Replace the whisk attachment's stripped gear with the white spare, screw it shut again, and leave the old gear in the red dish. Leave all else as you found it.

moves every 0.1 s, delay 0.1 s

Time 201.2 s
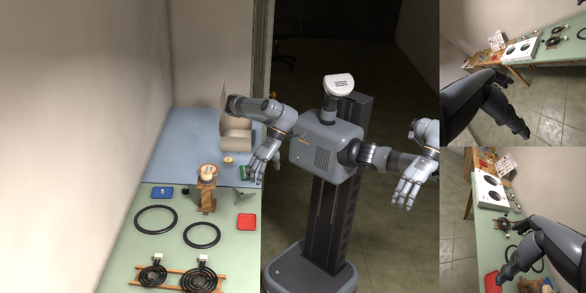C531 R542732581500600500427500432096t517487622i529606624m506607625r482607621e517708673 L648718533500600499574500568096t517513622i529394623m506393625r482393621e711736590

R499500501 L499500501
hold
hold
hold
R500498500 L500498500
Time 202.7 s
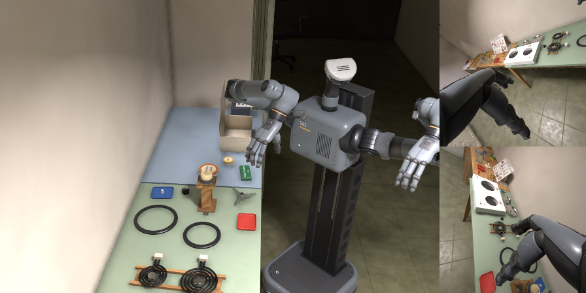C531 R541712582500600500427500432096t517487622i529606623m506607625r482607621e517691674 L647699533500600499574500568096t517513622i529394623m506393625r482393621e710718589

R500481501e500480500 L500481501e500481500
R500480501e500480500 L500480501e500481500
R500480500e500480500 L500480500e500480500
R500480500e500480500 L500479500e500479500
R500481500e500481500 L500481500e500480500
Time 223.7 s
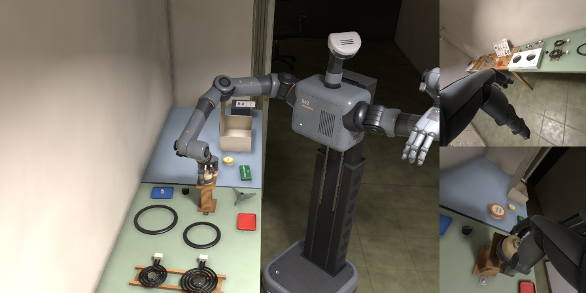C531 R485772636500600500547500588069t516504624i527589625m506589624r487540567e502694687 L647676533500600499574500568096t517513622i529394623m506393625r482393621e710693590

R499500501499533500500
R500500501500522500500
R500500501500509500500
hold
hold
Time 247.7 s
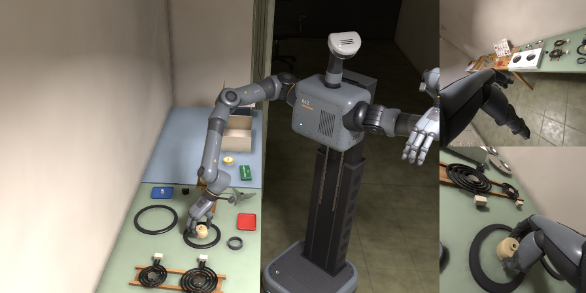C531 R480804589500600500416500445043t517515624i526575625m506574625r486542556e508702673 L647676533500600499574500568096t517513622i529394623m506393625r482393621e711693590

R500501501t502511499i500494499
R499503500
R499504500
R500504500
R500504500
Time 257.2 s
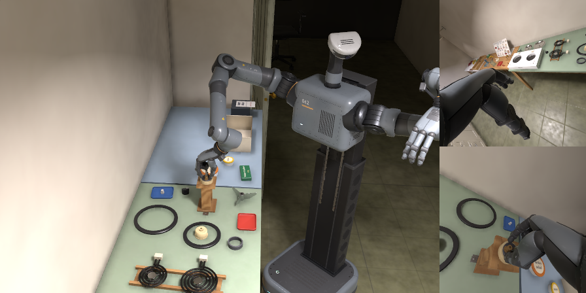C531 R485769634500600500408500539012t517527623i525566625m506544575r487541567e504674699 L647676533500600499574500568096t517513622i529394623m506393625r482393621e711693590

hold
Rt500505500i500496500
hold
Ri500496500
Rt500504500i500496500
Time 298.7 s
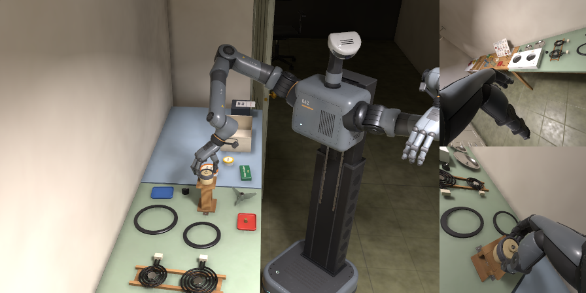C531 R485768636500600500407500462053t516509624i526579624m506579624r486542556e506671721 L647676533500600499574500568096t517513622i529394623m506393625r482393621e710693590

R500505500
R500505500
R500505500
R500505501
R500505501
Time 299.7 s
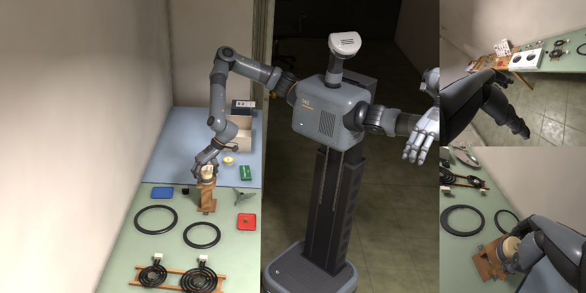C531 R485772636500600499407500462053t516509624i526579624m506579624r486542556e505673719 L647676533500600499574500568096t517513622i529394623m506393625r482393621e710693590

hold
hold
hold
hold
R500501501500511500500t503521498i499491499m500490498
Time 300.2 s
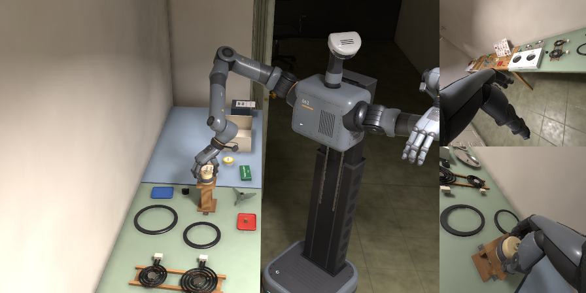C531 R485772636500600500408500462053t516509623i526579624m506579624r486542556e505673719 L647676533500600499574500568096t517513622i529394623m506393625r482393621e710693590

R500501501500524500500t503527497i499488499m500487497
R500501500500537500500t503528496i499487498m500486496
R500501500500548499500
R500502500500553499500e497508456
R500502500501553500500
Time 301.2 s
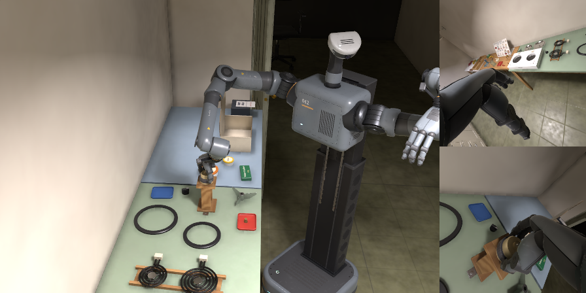C531 R485772637500600500478500598052t517510624i526579624m506578624r486542556e503685688 L647676533500600499574500568096t517513622i529394623m506393625r482393621e711693590

R500502499499554500500e499518493
R500501499500553500500
R500501499500553500500
R500502499499553500500
R500502499499553500500
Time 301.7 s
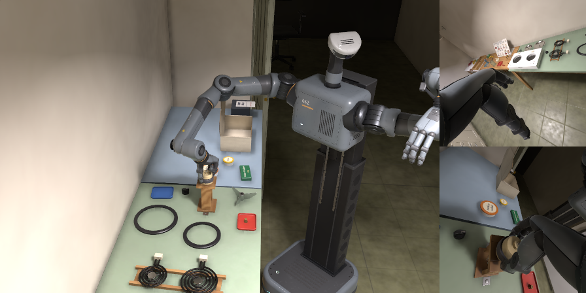C531 R485772636500600500571500570052t517510624i526579624m506578624r486542556e501695689 L647676533500600499574500568096t517513622i529394623m506393625r482393621e711693590

R499501499499554500500
R499501499499554500500
R499502499499554500500
R499502499499553500500e500493545
R499502500499554500500
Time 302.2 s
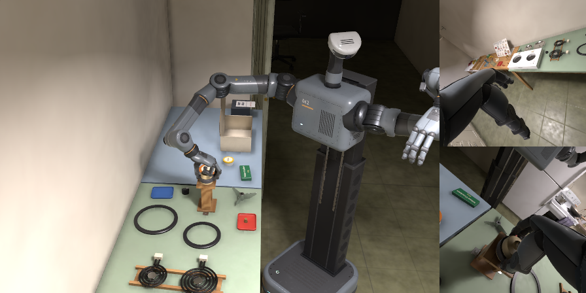C531 R486772636500600501599500487052t518510624i526579624m506578624r486542556e499698704 L647676533500600499574500568096t517513622i529394623m506393625r482393621e711693590

R499501500499552500500
R499501500499542500500
R499501500499531500500
R499501500499516500500t501528495m500487497
hold
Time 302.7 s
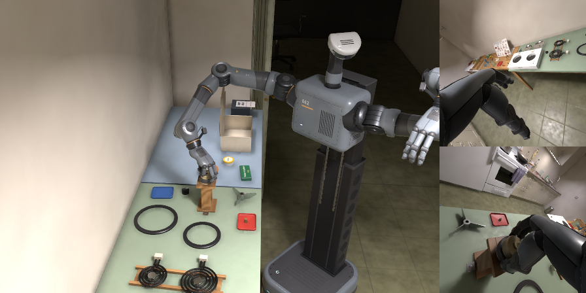C531 R485772636501600500562500422052t517510624i526579624m506578624r486542556e502693725 L647676533500600499574500568096t517513622i529394623m506393625r482393621e710693590

hold
Rt501521498i499490499m500490498
Rt500507500i500497500m500496500
Rt500499500i500501500m500501500
Rt500499500i500501500m500501500
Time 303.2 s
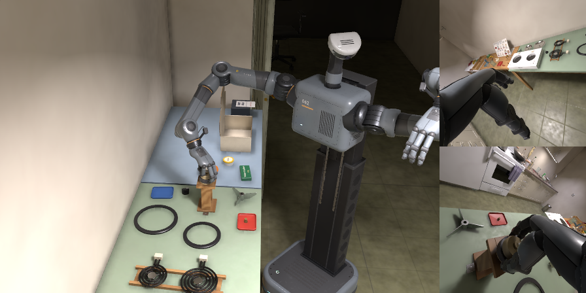C531 R485772636501600500561499421054t516509624i526579625m506579625r486542556e502693726 L647676533500600499574500568096t517513622i529394623m506393625r482393621e710693590

Rt500499500i500502500m500502500
Rt500498500i500502500m500502500
Rt500495500i501506500m500507500r500499502
Rt500495500i501508500m500508500r500499505
Rt500498500r500500506
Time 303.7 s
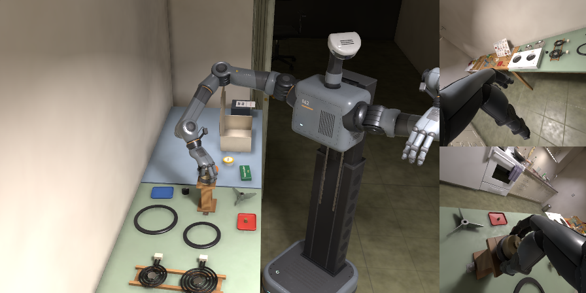C531 R485773636500600500561499421063t517505624i527584625m506584625r487542557e502693726 L647676533500600499574500568096t517513622i529394623m506393625r482393621e710693590

Ri500503500r500499505
R500500500500498500500r500499505
R500500500500489500500r500499504
R500500500500478500500r500499503
R500500500500464501500r500500502
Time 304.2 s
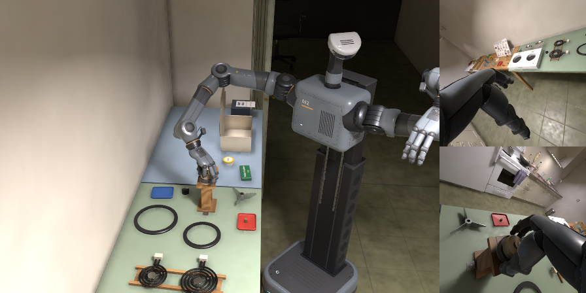C531 R485773636500600499570499428069t517504623i527589625m506589625r487540565e501693724 L647676533500600499574500568096t517513622i529394623m506393625r482393621e710693590

R500500501501452501500
R500500501501447500500
R500500500501447500500e499503452
R501499500501447500500
R501499500500447501500
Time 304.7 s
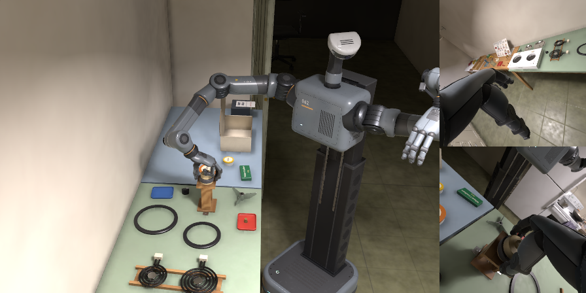C531 R485773636500600499599500512069t517504623i527589625m506589625r487540567e499698703 L647676533500600499574500568096t517513622i529394623m506393625r482393621e710693590

R500500501500446501500
R500499501501446501500
R500499501501447501500
R500500501501446501500e505481487
R499500500501446501500
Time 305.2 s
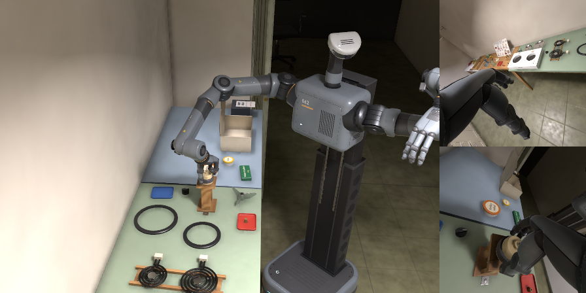C531 R485773637501600499542501591069t517504623i527589625m506589625r487540567e502694689 L647676533500600499574500568096t517513622i529394623m506393625r482393621e711693590

R500499500500447501500
R500499500500448500500
R500499501500447500500
R500500501500447500500
R500500500500448501500e502478523
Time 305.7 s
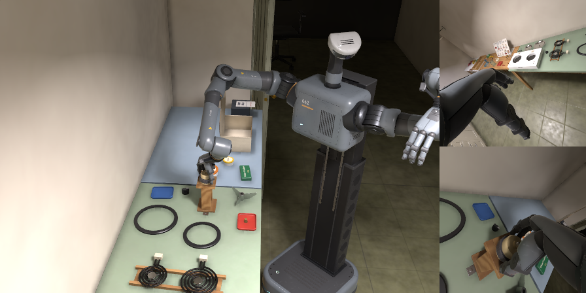C531 R485773637500600500445501583069t517504623i527589625m506589625r487540567e503683691 L647676533500600499574500568096t517513622i529394623m506393625r482393621e710693590

R500499500500448501500
R500499500500448500500
R500500500500448500500
R500500501500449500500
R500500501500459500500
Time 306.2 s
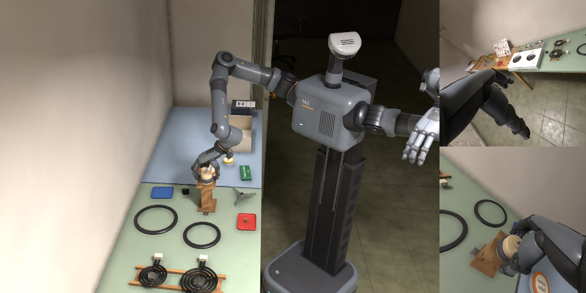C531 R485773636500600500400500498069t517504623i527589625m506589625r487540567e504674708 L647676533500600499574500568096t517513622i529394623m506393625r482393621e710693590

R499500501500471500500e505496525
R499500500500485500500
R500500499500495500500
hold
hold
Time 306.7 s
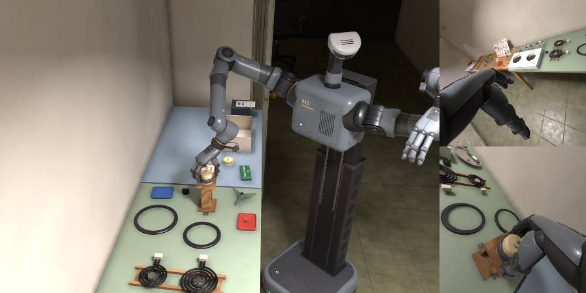C531 R485772636500600500408500461069t517504623i527589625m506589625r487540567e505673719 L647676533500600499574500568096t517513622i529394623m506393625r482393621e710693590

Rt500503500i500497500m500497500
Rt500505500i499495500m500495500
Rt500505500i499495500m500495500
Rt500505500i499495500m500495500
Rt500505500i500495500m500495500
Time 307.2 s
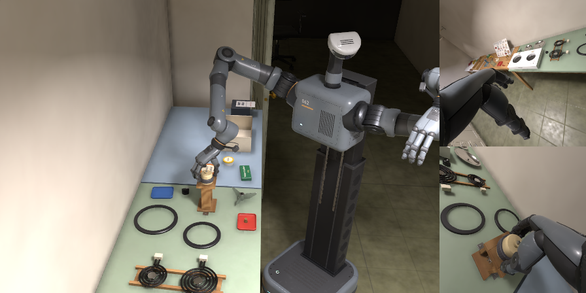C531 R485773637500600500408500462059t517509623i527584625m506584625r487540567e505673719 L647676533500600499574500568096t517513622i529394623m506393625r482393621e710693590

Rt500505500i500499500m500495500
Rt500504500i500501500m500499500
Rt501508500i500495500m500496499r500500499
Rt501518498i499489499m500492498r500500497
Rt502526496i499485499m500487497
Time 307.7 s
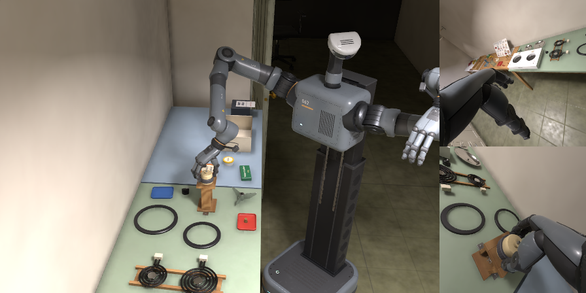C531 R485773637500600500408500462054t517512624i527583625m506582625r487540566e505673719 L647676533500600499574500568096t517513622i529394623m506393625r482393621e710693590

R500500500500502500500r500500497
R500499500500511500500t502526495i499484498m500486497r500500497
R500500500500523500500
R500500500500537500500r500500497
R500500500500548500500t503527495r500500497
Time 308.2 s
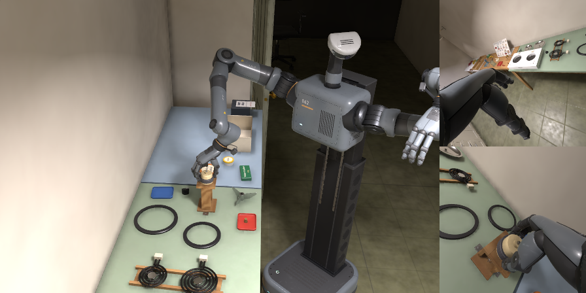C531 R485773637500600500401500486052t516513624i527582625m506580624r487541561e505673715 L647676533500600499574500568096t517513622i529394623m506393625r482393621e710693590

R500500500500553500500
R500500499500553500500r500501497e499510459
R500500500500552500500
R500500500500553500500
R500500500500553500500
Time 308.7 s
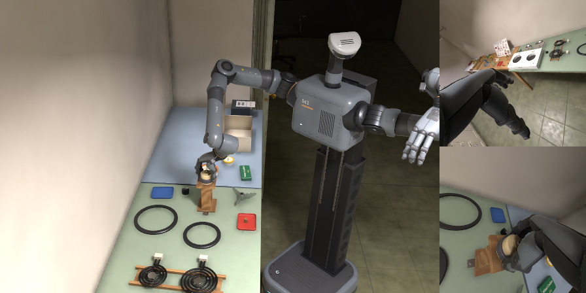C531 R485773636500600500434501575052t516513624i527581625m506580624r487541557e503679695 L647676533500600499574500568096t517513622i529394623m506393625r482393621e711693590

R499500500500553500500r500501499
R499500500500553500500
R499500501500553500500
R499500501500553500500
R499500501500552500500
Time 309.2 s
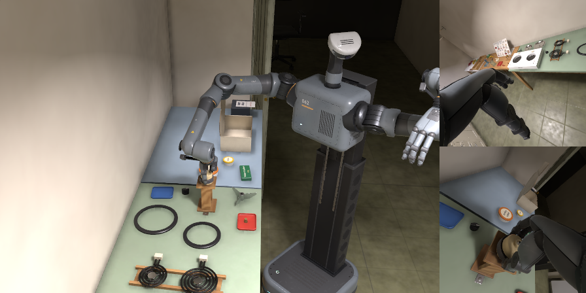C531 R485773636500600500539500592052t516513624i527581625m506580624r486542556e502693687 L647676533500600499574500568096t517513622i529394623m506393625r482393621e711693590

R499500502500552500500e496511513
R499500502500552500500
R499500502500553501500
R500500502499554501500
R500500502499553500500
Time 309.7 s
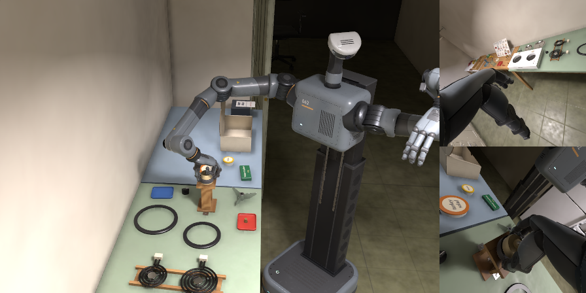C531 R485773636500600501597500526052t516513624i527581625m506580624r486542556e500698695 L647676533500600499574500568096t517513622i529394623m506393625r482393621e711693590

R500500502499552500500
R500500502500553500500
R500500502499552500500
R500500502499542500500
R501500502499530501500e507489526
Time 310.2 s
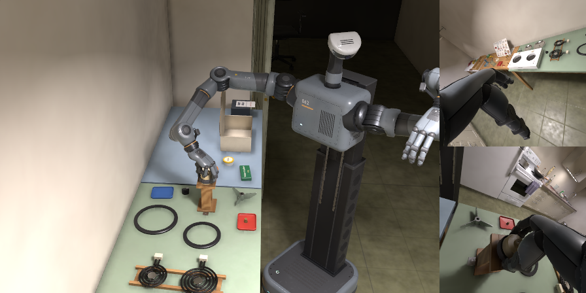C531 R485773636501600500576500435052t515513624i527581625m506580624r486542556e500696719 L647676533500600499574500568096t517513622i529394623m506393625r482393621e710693590

R501500502499516501500t506527495
hold
hold
hold
R501500502t503521497i499489499m500490498
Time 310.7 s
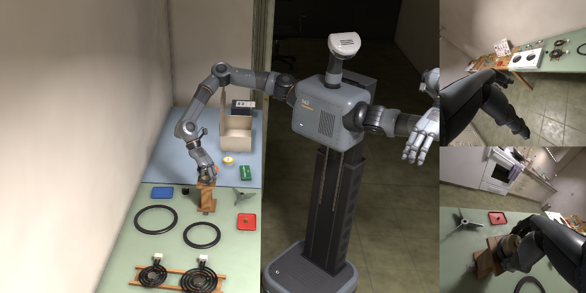C531 R485773636501600500560499420052t517513624i527582625m506580624r486542556e502693726 L647676533500600499574500568096t517513622i529394623m506393625r482393621e710693590

Rt501507500i500496500m500497500
Rt500499500i500501500m500501500
Rt500499500i500501500m500501500
Rt500498500i500502500m500502500
Rt500498500i500502500m500502500
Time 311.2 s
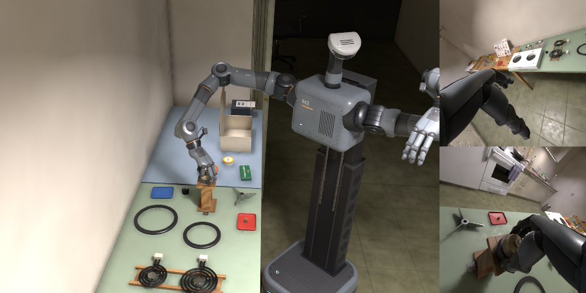C531 R485773636501600500560499420056t517511624i527584625m506582625r486542556e502693726 L647676533500600499574500568096t517513622i529394623m506393625r482393621e710693590

Rt500494500i500505500m500505500r500499502
Rt500493500i501506500m500508500r500499505
Rt500495500i500504500r500499505
Ri500501500m500503500r500499505
R500500500500498500500m500499500r500499505
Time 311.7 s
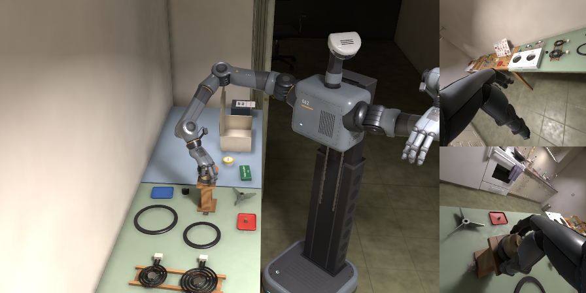C531 R485773637500600500561500421069t516504624i527590625m506590625r487541561e502693727 L647676533500600499574500568096t517513622i529394623m506393625r482393621e710693590

R500499500500489500500r500499505
R501500500500477500500
R501500499501463500500
R500500499501452500500
R500499498500448500500
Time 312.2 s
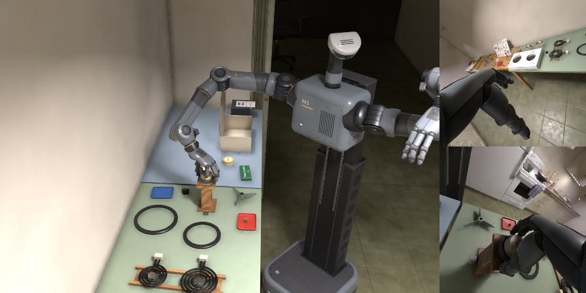C531 R485773637500600500589500454069t516504624i527589625m506589625r487540566e500696719 L647676533500600499574500568096t517513622i529394623m506393625r482393621e710693590

R501500499500447500500
R501500500501447501500e502500455
R501499500501446501500
R501499499501447500500
R500500499501447500500
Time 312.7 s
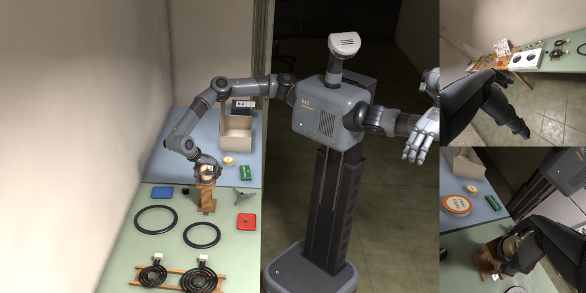C531 R485773636500600499586500550069t516504624i527589625m506589625r487540566e500698695 L647676533500600499574500568096t517513622i529394623m506393625r482393621e710693590

R500500500500447501500
R500499500500447501500e505479489
R500499501500446501500
R500499500500447501500
R500500500501447500500
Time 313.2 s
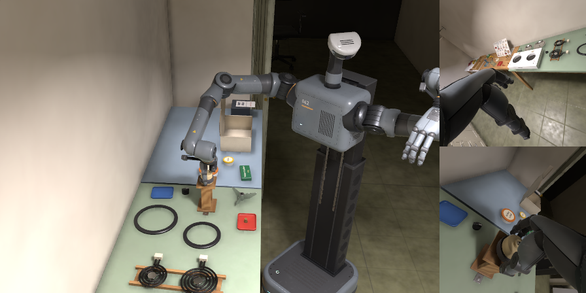C531 R485773636500600499503501600069t516504624i527589625m506589625r487540566e503690687 L647676533500600499574500568096t517513622i529394623m506393625r482393621e710693590

R500500500501447500500
R500500500500447500500
R500499501500448500500e501479524
R500499501500448500500
R500500501500447500500
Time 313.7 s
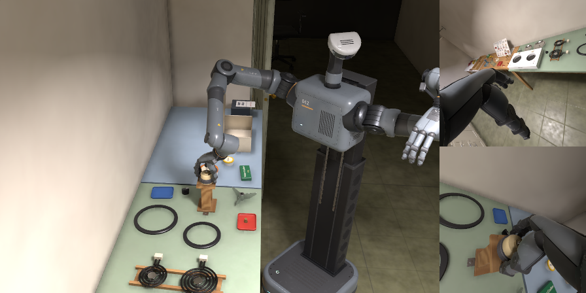C531 R485773636500600500416500555069t516504624i527589625m506589625r487540566e503679696 L647676533500600499574500568096t517513622i529394623m506393625r482393621e710693590

R500500501500448500500
R500500500500450500500e504492541
R500500500499459500500
R500500500499471500500
R499500501500485500500
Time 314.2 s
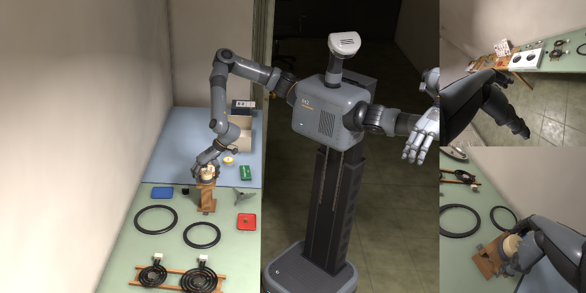C531 R486773636500600500405500469069t516504624i527589625m506589625r487540566e504674716 L647676533500600499574500568096t517513622i529394623m506393625r482393621e710693590

hold
hold
hold
R500500500t500502500i500497500m500497500
Rt500504500i500495500m500495500
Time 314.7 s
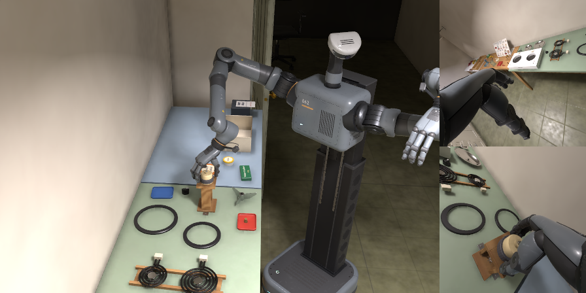C531 R485773636500600500408500462069t516504624i527589625m506589625r487540566e505674720 L647676533500600499574500568096t517513622i529394623m506393625r482393621e711693590

Rm500495500
Rt500504500i500495500m500495500
Rt500504500i500495500m500495500
Ri500495500m500495500
Rt500504500i500500499m500500499
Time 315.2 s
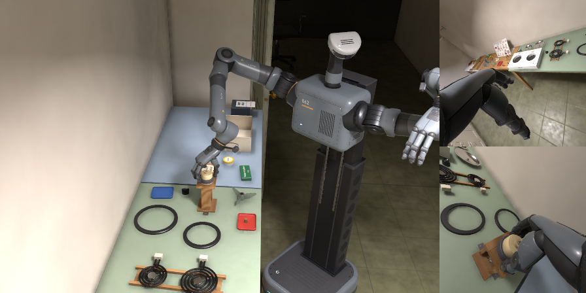C531 R485773636500600500408500462057t517509624i527583625m506582625r487540566e505674720 L647676533500600499574500568096t517513622i529394623m506393625r482393621e711693590

Rt500499500i500501500
Rt501508500i500495500m500495499r500500499
Rt501518498i499489500m500489498r500500497
R500500500500502500500t502527495i499485498m500485497
R500500500500511500500r500500497
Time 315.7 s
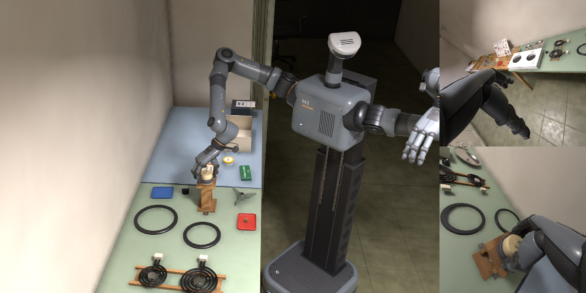C531 R485773636500600500407500462053t517512624i527581625m506581624r487540565e505674720 L647676533500600499574500568096t517513622i529394623m506393625r482393621e711693590

R500500500500522500500t502526495i499485498m500485497r500500497
R500500500500535500500e496500469
R500500501500544500500r500500497
R500500501500547500500r500500497
R501500501500548500500
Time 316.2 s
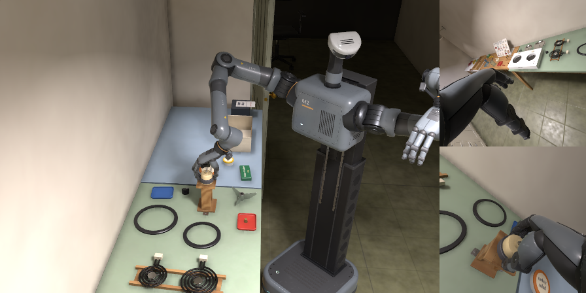C531 R485773636500600500404500529052t516512624i527580625m506580624r487540560e503676703 L647676533500600499574500568096t517513622i529394623m506393625r482393621e711693590

R501500501500547500500t503527495r500501498
R501500501500547500500e500515471
R501500501500547500500
R500500501500548500500t502527495r500501499
R500500501500547499500
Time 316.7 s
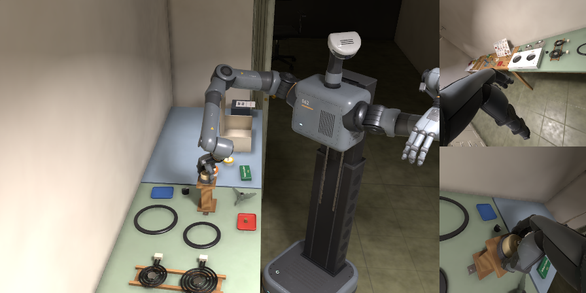C531 R485773636500600500465500594052t517512624i527580625m506580624r487541558e503685689 L647676533500600499574500568096t517513622i529394623m506393625r482393621e711693590

R500500501500547499500
R500500501500547500500
R500500501500547500500
R500500501500547500500e498512505
R500500501500547501500
